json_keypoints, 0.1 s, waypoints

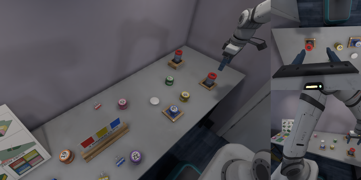R 371 -412 211, 0 0 -100, 0 100 0, 74. Camera 256 294 666, 50 -42 -75, -67 -74 -3
{"arm": {"points": [371.2, -411.6, 330.7, 371.5, -458.9, 210.7, 371.4, -364.7, 210.6]}}

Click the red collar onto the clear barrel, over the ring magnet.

{"done": true}
